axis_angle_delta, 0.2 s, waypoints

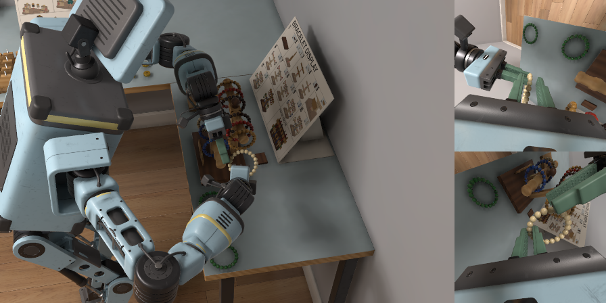R 466 -225 179, 34 74 -58, 21 54 81, 11. L 430 -177 223, 13 -60 -79, 17 80 -58, 25. Base. Camera 92 -1253 1481, 21 64 -74, 96 -29 1

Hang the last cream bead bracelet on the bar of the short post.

right position: 0.0 0.0 0.0; gripper: 0.6
left position: 1.1 -0.7 -0.8; rotation: 0.39 -0.91 0.10 0.3
base: 0.0 0.0 0.0
